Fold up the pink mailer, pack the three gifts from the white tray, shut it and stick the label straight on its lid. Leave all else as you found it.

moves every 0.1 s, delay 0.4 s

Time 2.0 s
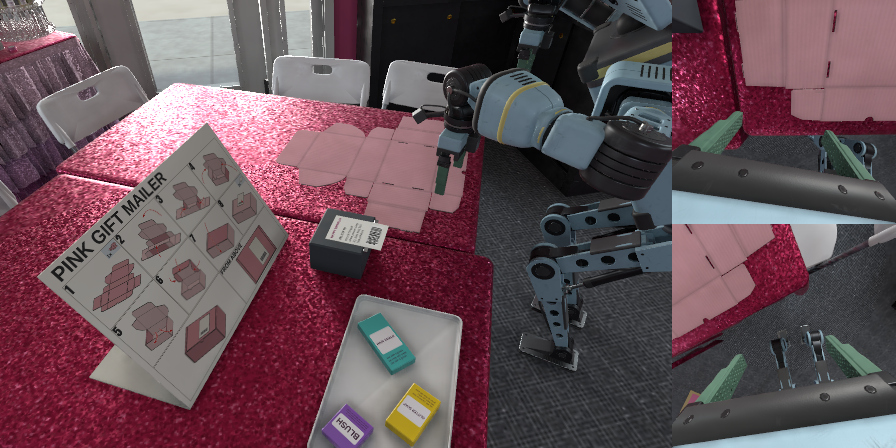C541 R624620537501600500551500586110e655578606 L562642450500600500551500586110e606589387

hold
R500498500 L500498500
R500493500e497504499 L500493500e501490500
R501486500e495503498 L500486500e502480500
R501481500e497496497 L500480500e503472501
R500476499e498492496 L500476500e503472501
R500476499500500501500e498490496 L500476500500500501500e503474501
R500477500e500487497 L500477500e503474501
R500481501e500487498 L500480500e502476501
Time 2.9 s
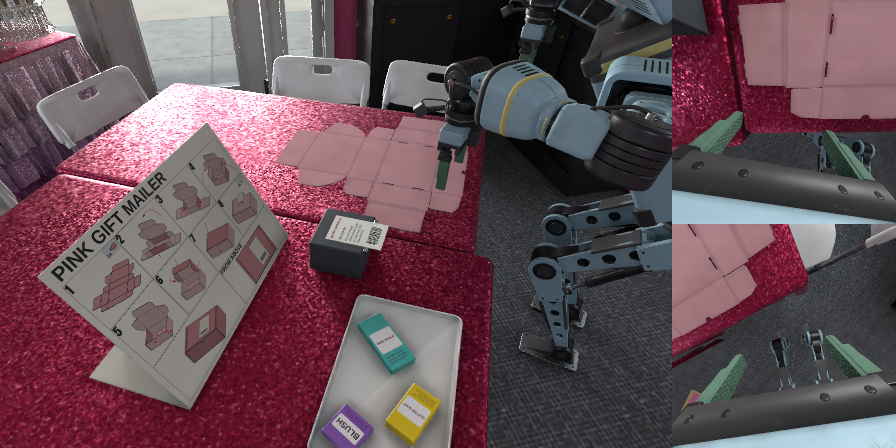C541 R624613537501600500551500586110e654577606 L562635450500600500551500586110e606582387

R500481500e500486497 L500480500e501475501
R500478500e500483497 L500478500e502473502
R500479500e501483497 L500479500e502474502
R500482500e501485497 L500482501e501478501
R500481500e500485497 L499481501e501478501
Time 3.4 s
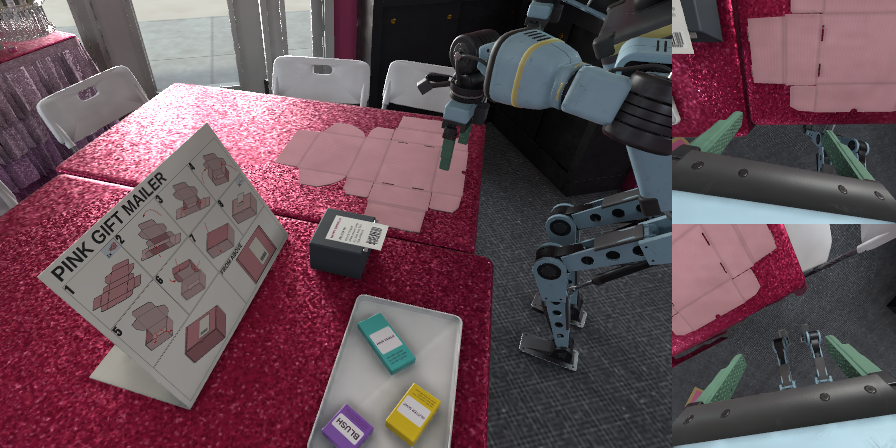C541 R624603537500600500551500586110e653571604 L562624450499600500551500586110e608568388

R500480500e501484497 L499480500e502476501
R500481500e501485497 L500481500e502477501
R500482500e501486497 L501482500e502478501
R500483500e501486497 L500483500e501478501
R499482500e501485497 L500482500e501476501
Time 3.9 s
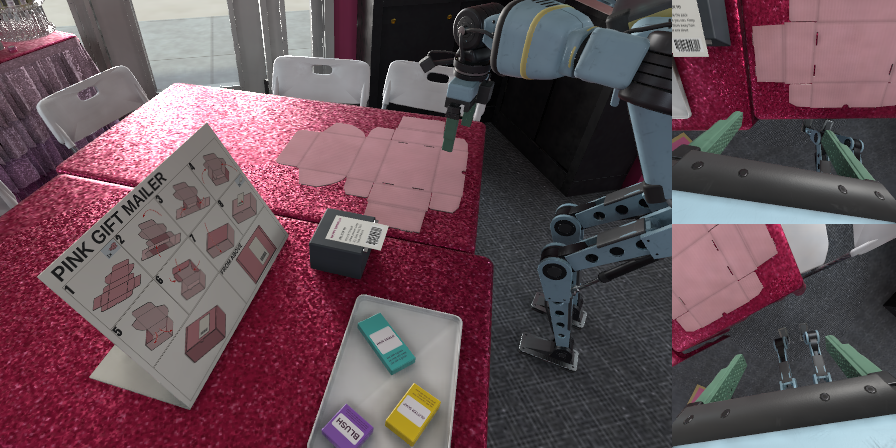C541 R624591537500600500551500586110e654562603 L562612450499600500551500586110e608555389

R499483500e502485498 L500484500e501474502
R500489500e502489498 L500489500e500478502
R500497501500500499500e500499499 L500496500500500499500
L499500500
hold
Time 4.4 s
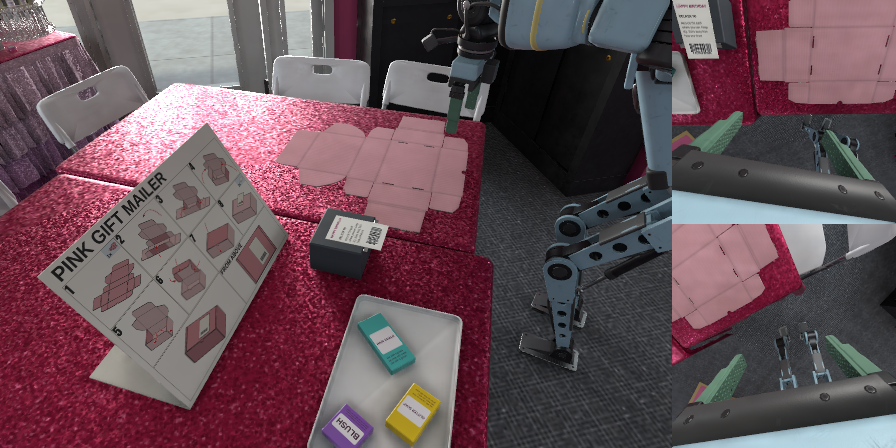C541 R624582537500600500551500586110e655554602 L562604450499600500551500586110e609542389

hold
hold
hold
B500502501
B501506502
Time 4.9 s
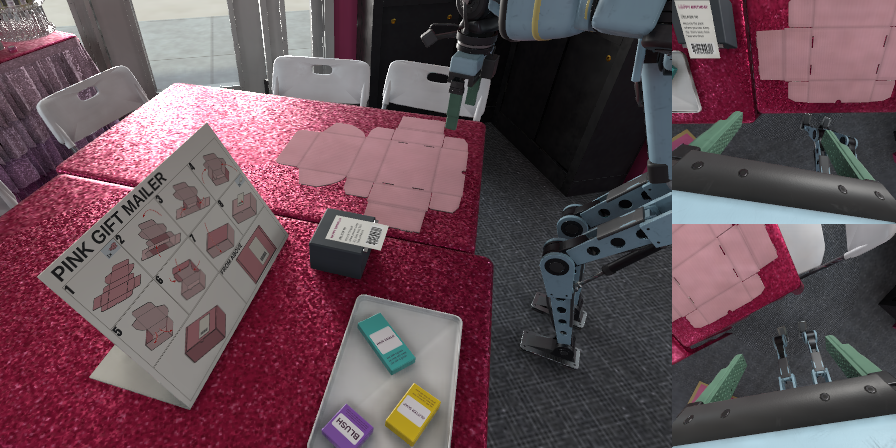C541 R624581537501600500551500586110e655554601 L562603450500600500551500586110e609540390

B503512504
B504517505
B505522507
B506527508
B507530509
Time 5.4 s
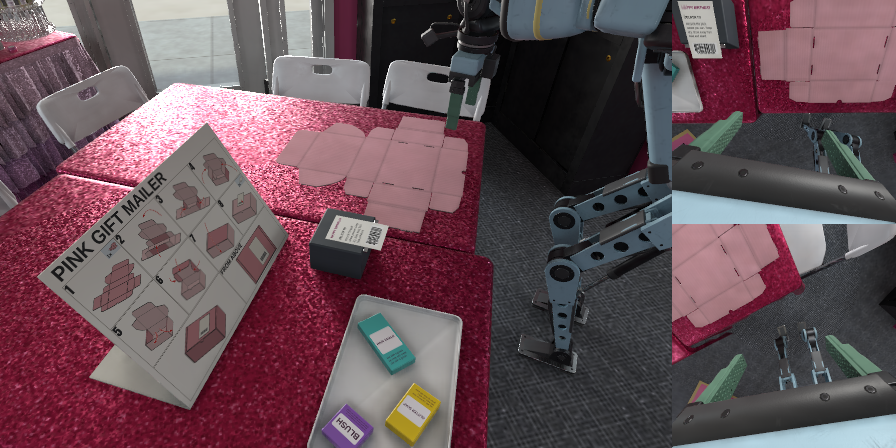C541 R623581535500600500551500586110e652554599 L561603447500600500551500586110e608540388

B507533510
B507535511
B508536512
B508537512
B508537511
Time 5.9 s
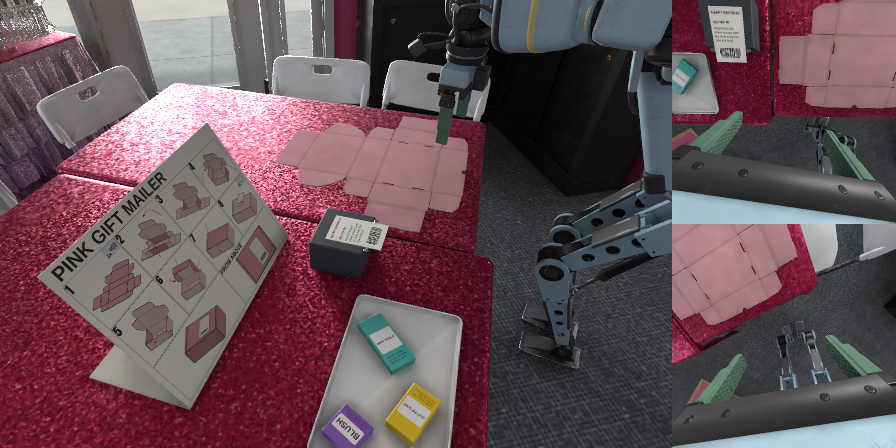C541 R611581521501600500548500588110e639554587 L552603432500600500548500588110e601540374

B508536511
B507534511
B507531510
B506528508
B505524507
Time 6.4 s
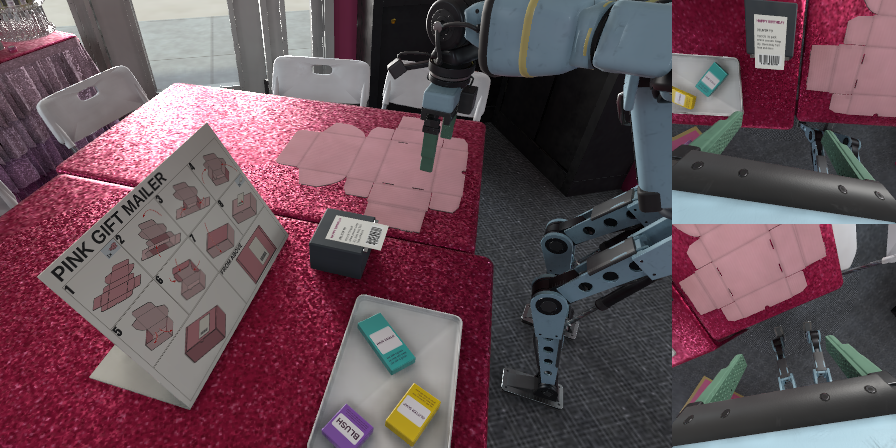C541 R595581500501600500544500590110e622554569 L540603408500600500544500590110e593540354

B504520506
B503515505
B502509503
hold
hold
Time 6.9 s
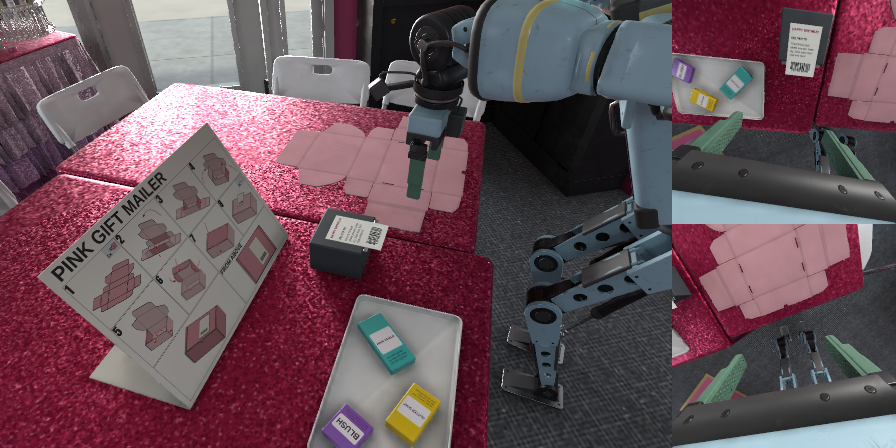C541 R586581488501600500542500591110e610554555 L534603394500600500542500591110e587540340

hold
hold
hold
hold
hold
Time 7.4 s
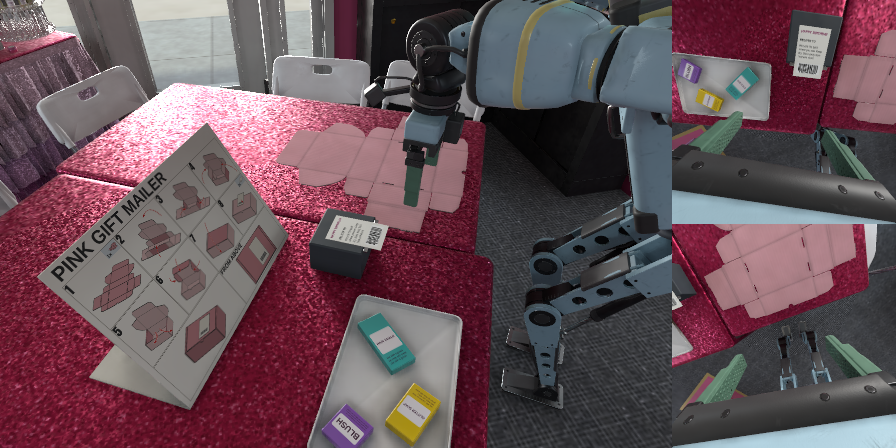C541 R585581486501600500541500591110e608554553 L533603392500600500541500591110e587540338

hold
hold
L500501499501499500500
L500501498502498500500
L499502496502496500500
L499503495503494500500
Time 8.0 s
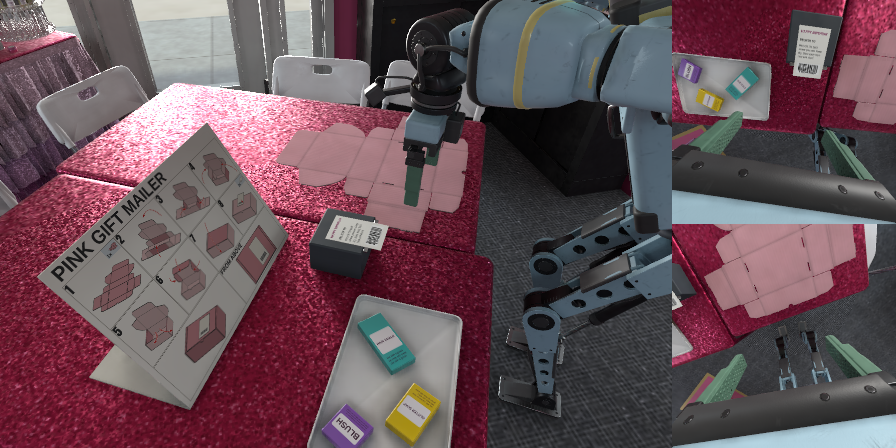C541 R585581486501600500541500591110e608554553 L533603392500600500541500591110e587540338

L499505495505492499500
L499506495507491499500e506516491
L499509495508490499500e507518490
L498510497508489498500e506522490
L498512500509488497500
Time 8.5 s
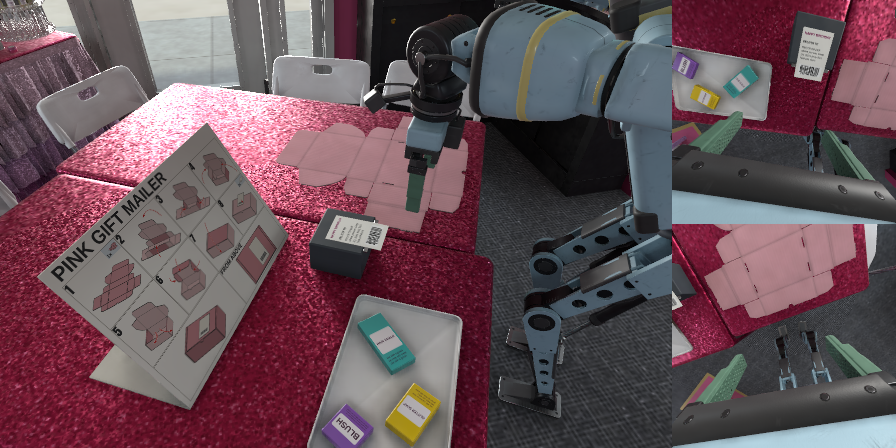C541 R585581486501600500541500591110e608554553 L533604390500600506533494594110e588545335

L498515504510488497500
L497515509511489496500e501536494
L497516514512490495500e496537499
L497518520511490494500
L496519525511492494500e491538506
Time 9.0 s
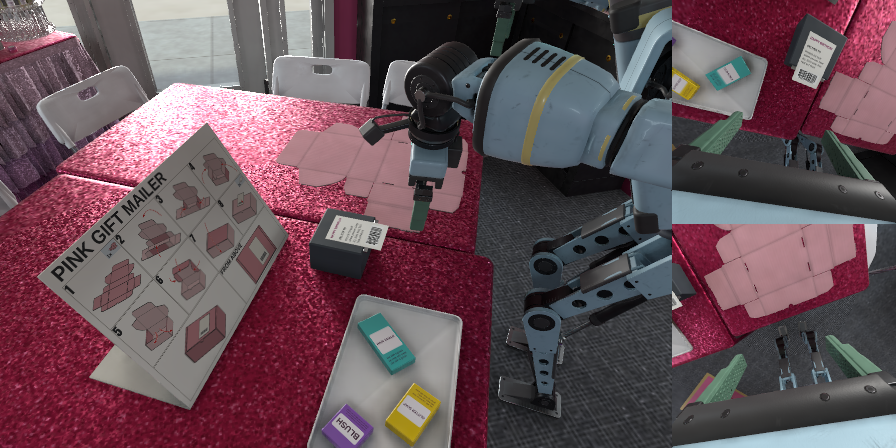C541 R585581486501600500541500591110e608554553 L532610390501597523513477597110e591558330

L496520531510494494500e488530510
L495518535508496494500e483529515
L496521539506499494500e479533521
L495521541503501495500e477529525
L497523543500503495500e474527530
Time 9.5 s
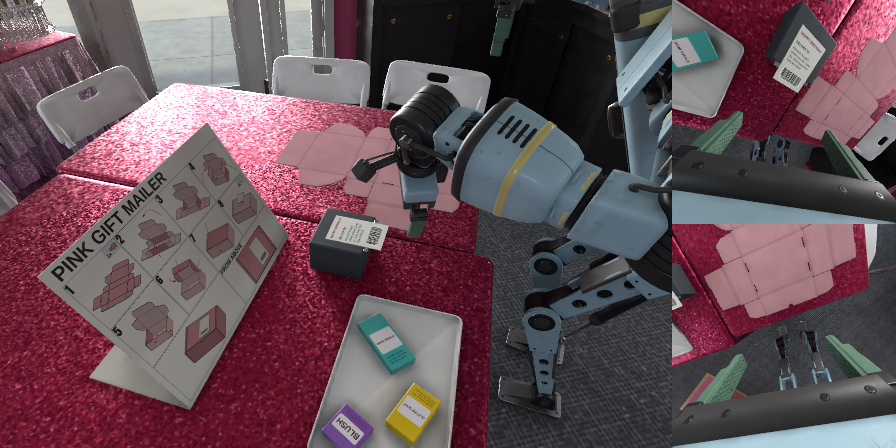C541 R585581486501600500541500591110e608554553 L530619402507590542495458591110e587578332

L498522544497505497500e472521533
L498521544495507499500e472515536
L498518543493508501500e472509538
L498515541491509502500e473504539
L498512538490509503500e474500539
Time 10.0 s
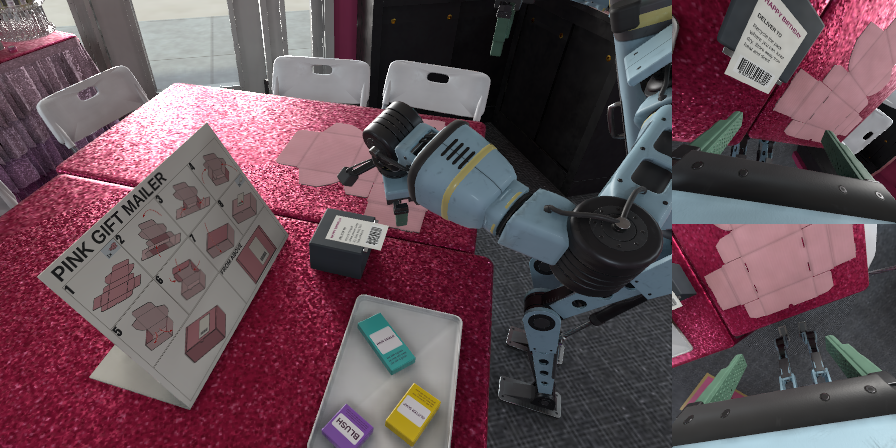C541 R585581486501600500541500591110e608554553 L528630425517588545494456589110e574594346

L497508535490509505500e477496537
L497505531490509506500e480493535
L496501528490508507500e483491533
L495500524490507508500e485489531
L495499520491506508500e487488528
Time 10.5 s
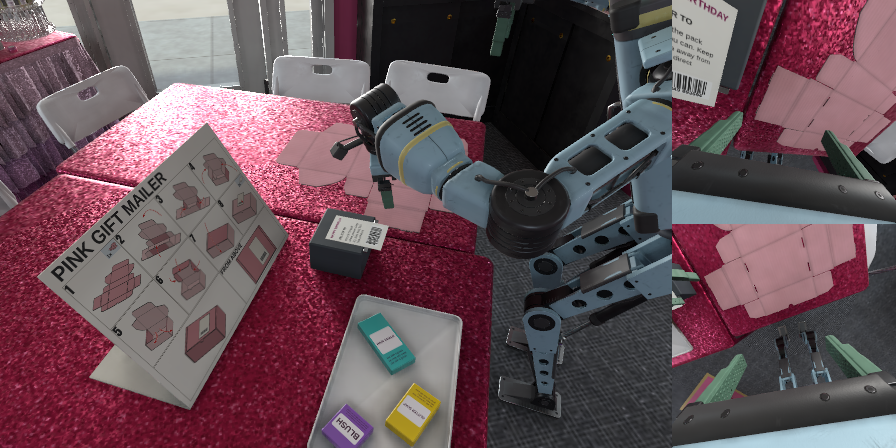C541 R585581486501600500541500591110e608554553 L526638448518595524512474596110e560596367

L495497517492505507500e490488524
L495496514493504506500e492489521
L496496511494503505500e494490517
L497497507496502504500e496493512
L498498505497502503500e498495507
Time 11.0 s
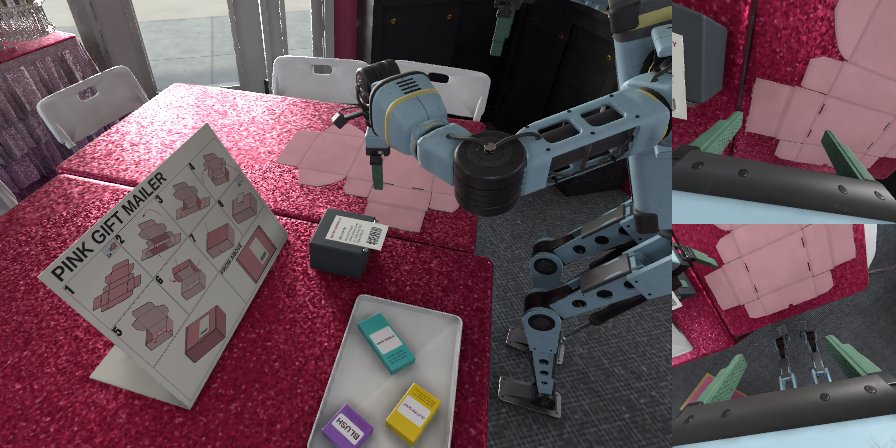C541 R585581486501600500541500591110e608554553 L524637459506600506526493596110e552590383

hold
hold
hold
hold
R500500499499500500500
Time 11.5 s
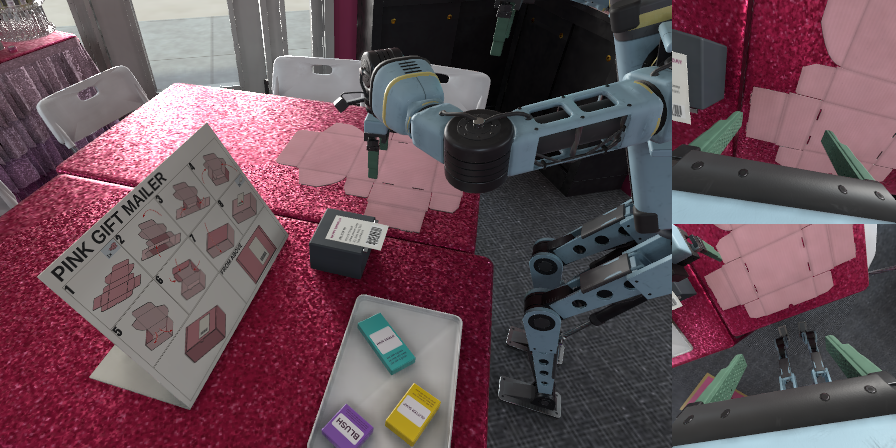C541 R585581486501600500541500591110e608554553 L523636462500600500529500596110e550586389

R501501497498501499500
R502502494497502498500
R503502491495503498500e500500500
R505502488494503497500e501497501
R506503486492504497500e501500502
R506503483491505496500e501502503
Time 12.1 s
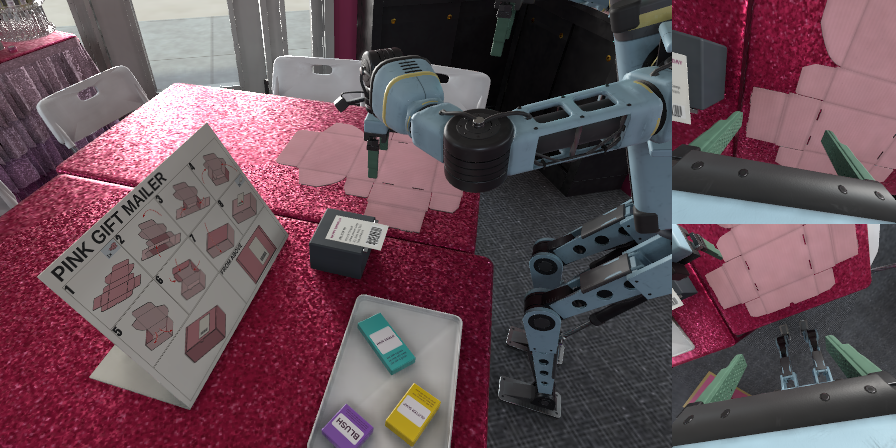C541 R585581484502600497542502591110e608555553 L523636462500600500529500596110e550586389

R507502481489506494500e501503503
R508501479488508493500e501503503
R509500477487509492500e501503503
R510498475486510490500e501502503
R511495473485511489500e501503503
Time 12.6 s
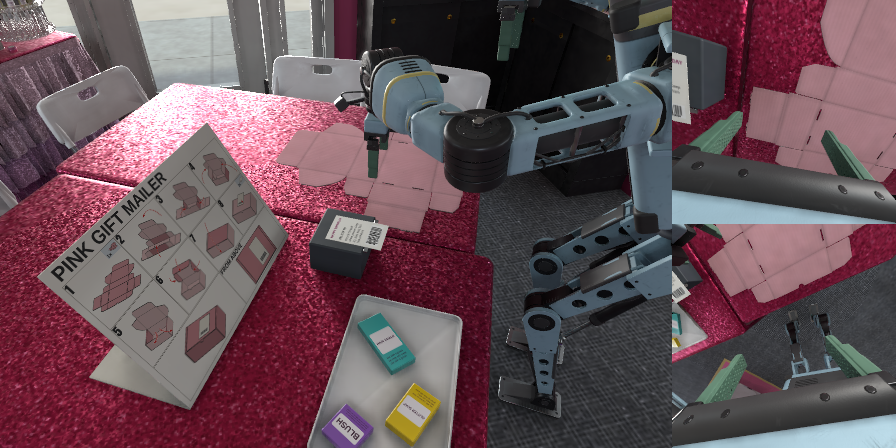C541 R588583476508598482550512586110e608555554 L523636462500600500529500596110e550587389

R510493472485512487500e501503503
R510490471484513485500e502503505
R508487471483515484500e502504505
R507484471483516482500e502504505
R505481472483517480500e502504505
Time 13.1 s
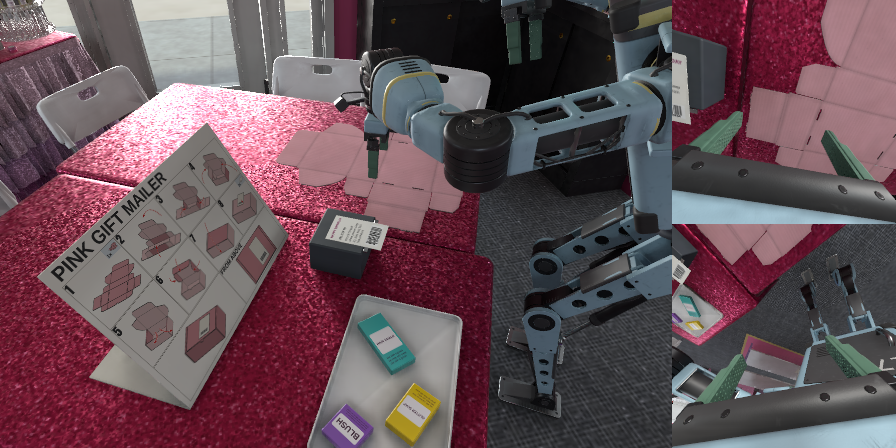C541 R594581461521585452571520567110e609556555 L523636462500600500529500596110e550586389

R501478473482518478500e502507506 L500500500
R496475475482519476500e502505505
R492474478482520474500e502506505
R487473481483521472500e502506505
R482473484483521470500e502506505
